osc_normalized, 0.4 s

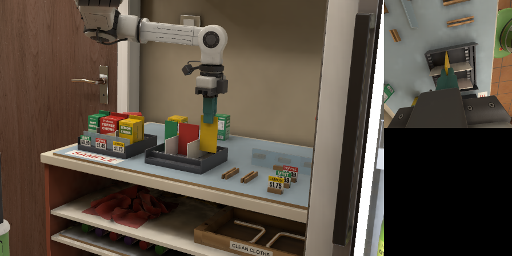R 695 -100 144, 0 0 -100, -100 0 0, 3. Base. Camera -579 -747 436, 85 47 -22, 49 -87 4

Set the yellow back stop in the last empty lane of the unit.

[0.001, 0.000, -0.153, 0.000, 0.000, 0.000, 1.00, 0.000, 0.000, 0.000]
